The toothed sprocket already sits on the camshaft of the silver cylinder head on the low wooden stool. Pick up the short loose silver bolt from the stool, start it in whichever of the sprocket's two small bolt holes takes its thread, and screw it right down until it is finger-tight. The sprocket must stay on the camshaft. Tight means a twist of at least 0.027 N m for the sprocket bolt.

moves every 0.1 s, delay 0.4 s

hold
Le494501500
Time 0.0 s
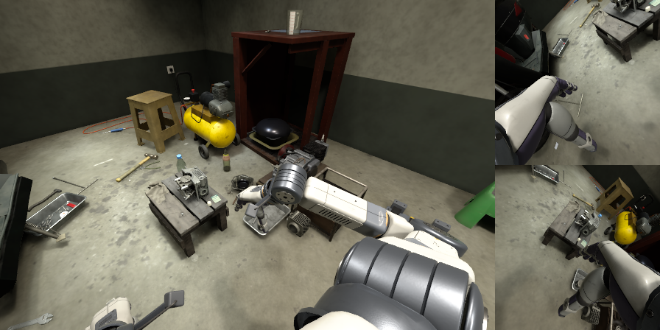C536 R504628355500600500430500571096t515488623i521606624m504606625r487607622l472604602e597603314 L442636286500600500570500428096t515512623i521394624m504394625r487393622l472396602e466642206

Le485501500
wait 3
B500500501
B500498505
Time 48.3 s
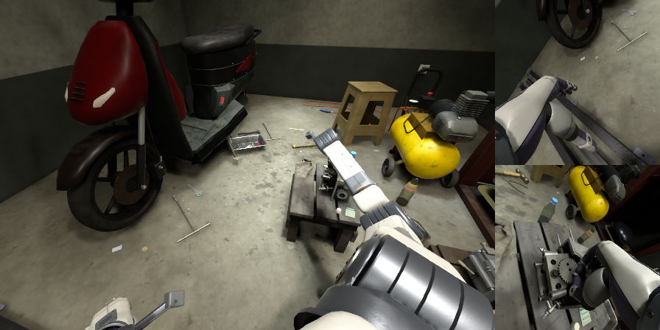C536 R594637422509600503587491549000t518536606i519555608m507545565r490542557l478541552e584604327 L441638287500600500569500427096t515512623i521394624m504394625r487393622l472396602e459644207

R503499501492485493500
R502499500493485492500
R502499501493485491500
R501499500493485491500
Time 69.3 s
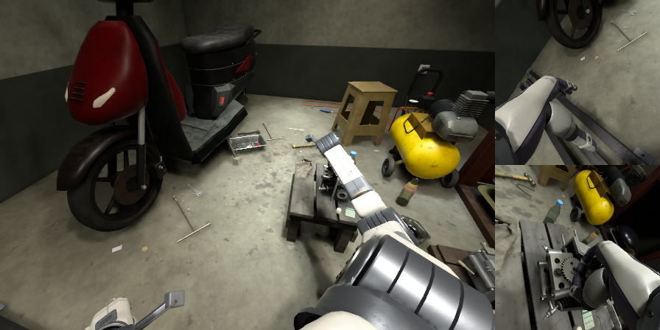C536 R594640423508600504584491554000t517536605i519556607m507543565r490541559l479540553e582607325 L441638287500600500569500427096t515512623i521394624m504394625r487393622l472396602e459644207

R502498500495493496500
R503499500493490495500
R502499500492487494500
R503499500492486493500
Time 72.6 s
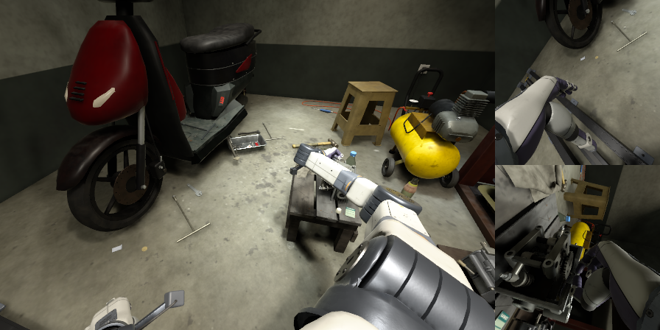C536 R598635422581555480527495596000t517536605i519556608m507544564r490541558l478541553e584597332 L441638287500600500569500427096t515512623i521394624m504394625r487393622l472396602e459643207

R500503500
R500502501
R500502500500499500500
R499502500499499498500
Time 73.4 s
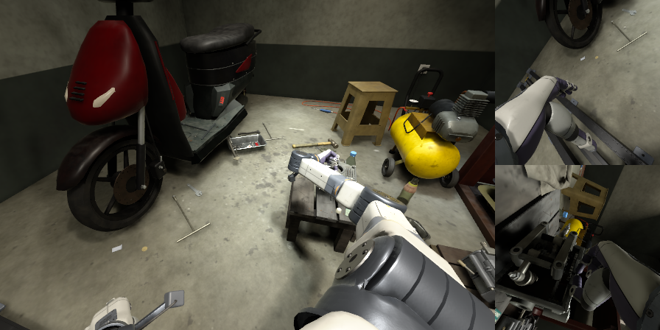C536 R598636422589540478526496597000t517536605i519556608m507544564r490541558l478541553e578599334 L441638287500600500569500427096t515512623i521394624m504394625r487393622l472396602e459643207

R498501500496498486500
R499502500496499489500
R499501500497499492500
R500501500
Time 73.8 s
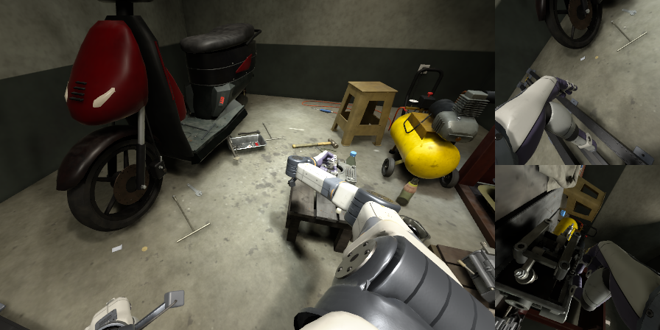C536 R597636423595525480522497598000t517536605i519556608m507544564r490541558l478541553e576601335 L441638287500600500569500427096t515512623i521394624m504394625r487393622l472396602e459644207

R500501500500500498500
hold
R500501500
hold
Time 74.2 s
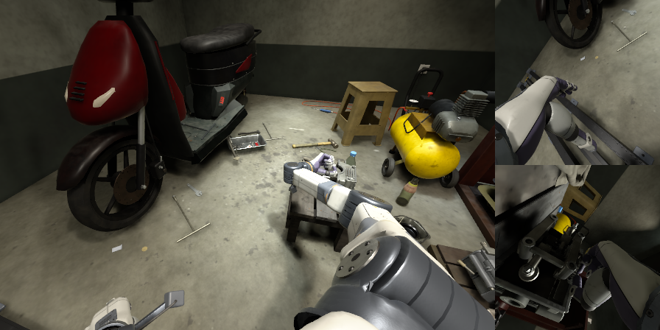C536 R597636423597511480520499598000t517536605i519556608m507544564r490541558l478541553e573602336 L441638287500600500569500427096t515512623i521394624m504394625r487393622l472396602e459644207

hold
hold
R500501500
hold
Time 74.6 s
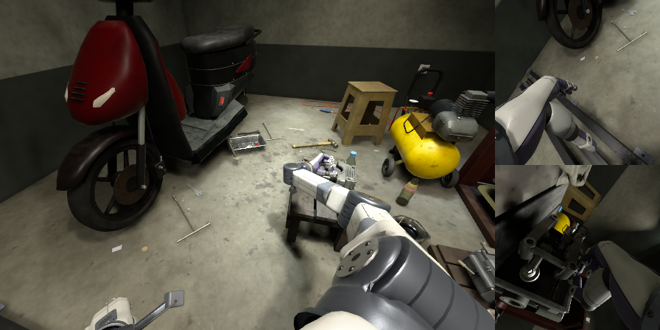C536 R597636423598510480520499598000t517536605i519556608m507544564r490541558l478541553e572603336 L441638287500600500569500427096t515512623i521394624m504394625r487393622l472396602e459644207

hold
hold
Rt500502499i500498499
Rt501500500i500499500
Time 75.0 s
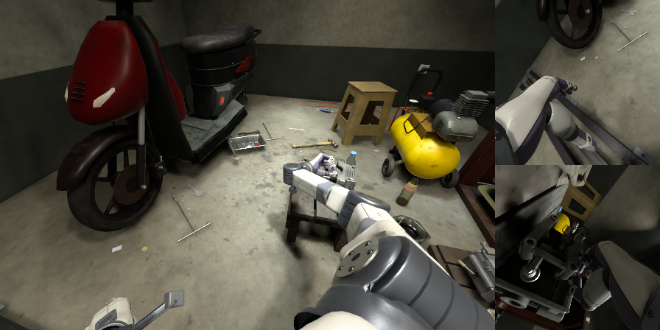C536 R597636423598510480520499598000t517536605i519556608m507544564r490541558l478541553e572603336 L441638287500600500569500427096t515512623i521394624m504394625r487393622l472396602e459644207

Rt500498500i500502500
Rt500495501i499505500
Rt500496500
Rt500498500i499504500m500499504r500500502l500499502
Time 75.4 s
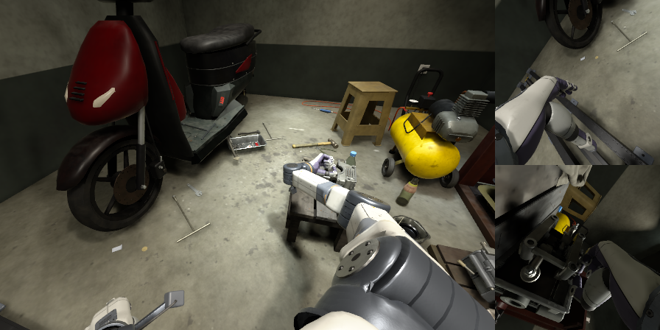C536 R597636423598510480520499598000t517536605i519556608m507544564r490541558l478541553e572603336 L441638287500600500569500427096t515512623i521394624m504394625r487393622l472396602e459644207

Ri500502500m500500506r501498503l500499504
Rt500500501m500499507r500499506
Rm500500505l500500503
Rm500500504
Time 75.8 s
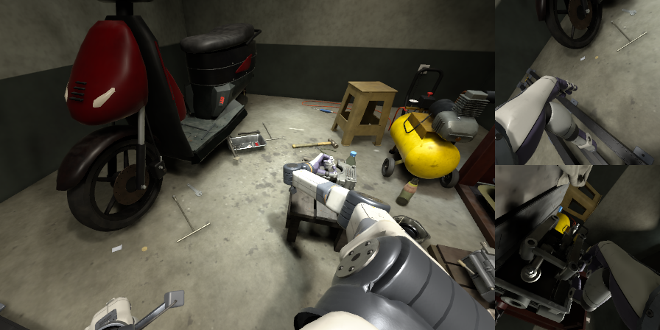C536 R597636423598510480520499598005t517532606i518561608m507544564r490541558l478541553e572603336 L441638287500600500569500427096t515512623i521394624m504394625r487393622l472396602e459643207

Rr500500502l500500502
Rr500500502
Rl501500501
Rl501499501
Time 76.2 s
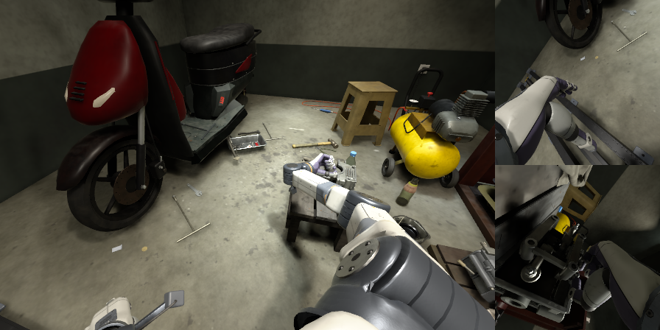C536 R597636423598510480520499598005t517532606i518562608m507543573r490540564l478540557e572603336 L441638287500600500569500427096t515512623i521394624m504394625r487393622l472396602e459643207

hold
hold
R500499500
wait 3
R500499500
R500497500500500501500
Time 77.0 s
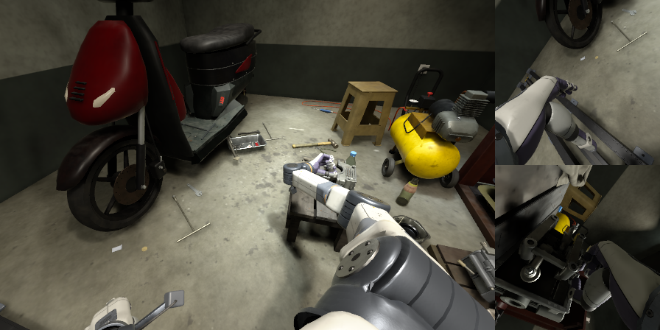C536 R597636423598510480520499598006t517532607i518562608m507543574r490540566l479539559e572603336 L441638287500600500569500427096t515512623i521394624m504394625r487393622l472396602e459643207

R500495500501500503500
R500493499502500506500
R500492499503501509500
R500491500503502513500
R501493500505503516500
R502496500506504518500
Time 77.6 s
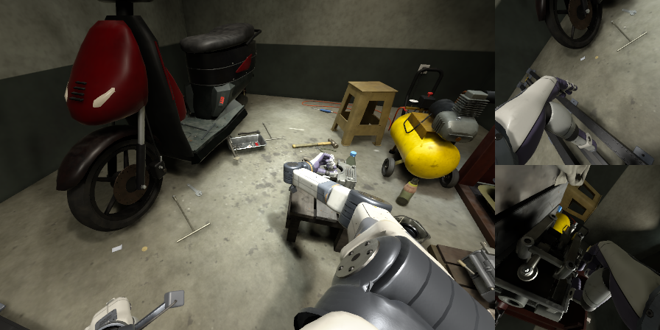C536 R597635423597512480520498598006t517532607i518562608m507543574r490540566l479539559e573602336 L441638287500600500569500427096t515512623i521394624m504394625r487393622l472396602e459643207

R502499499506505519500e511491498
R502499499507505520500
R502498499507505520500
R502498500507504519500
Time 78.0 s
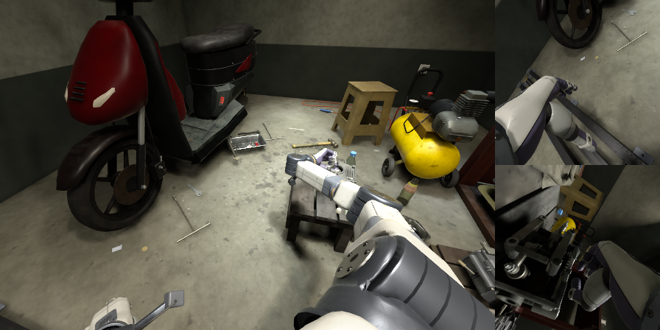C536 R597633422593529479523497597006t517532607i518562608m507543574r490540566l479539559e577599335 L441638287500600500569500427096t515512623i521394624m504394625r487393622l472396602e459643207

R502499500508504519500
R502499499508505518500
R502499499508505518500
R502498499509505518500
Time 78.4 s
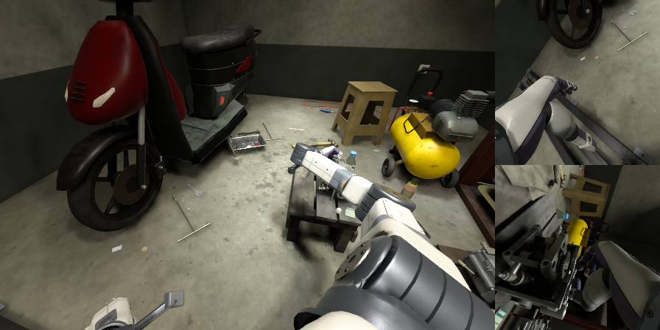C536 R597633422581555477530495595006t517532607i518562608m507543574r490540566l479539559e582596334 L441638287500600500569500427096t515512623i521394624m504394625r487393622l472396602e459644207

R503499499509505518500
R502499499509504518500
R502500499509504518500
R502499499510505518500
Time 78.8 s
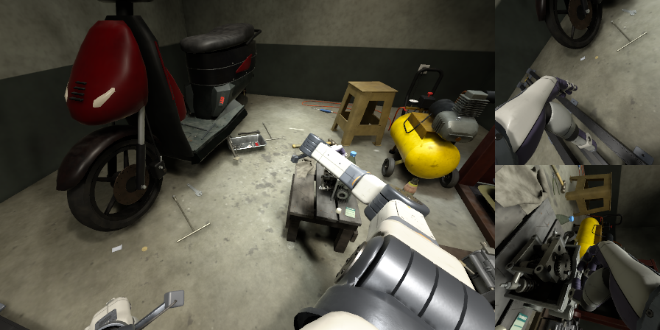C536 R597633422562576480538493592006t517532607i518562608m507543574r490540566l479539559e586595331 L441638287500600500569500427096t515512623i521394624m504394625r487393622l472396602e459643207

R502500498510505518500
R502499498510505517500
R502500499509504514500
R502500500508503512500
